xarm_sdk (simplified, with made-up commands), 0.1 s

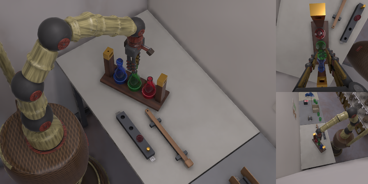R 509 180 225, -1 -1 -100, -76 -65 2, 33. Base. Camera 178 -769 1756, 17 46 -87, 95 -33 1
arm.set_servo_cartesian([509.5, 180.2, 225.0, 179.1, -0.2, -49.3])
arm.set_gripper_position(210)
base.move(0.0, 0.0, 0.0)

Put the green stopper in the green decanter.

arm.set_servo_cartesian([512.6, 186.4, 216.1, 179.5, 0.0, -49.3])
arm.set_gripper_position(148)
base.move(0.3, -0.1, 0.0)
